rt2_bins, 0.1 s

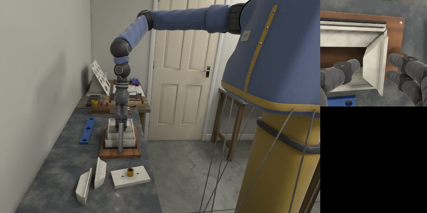R 634 -200 126, 0 17 -99, 3 99 17, 46, tips 0 -35 176, 15 33 178, -15 34 178. Camera 671 725 551, -22 -92 -33, -97 20 9

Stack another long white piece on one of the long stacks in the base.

0 127 128 136 128 128 128 178 128 128 128 128 128 128 128 128 128
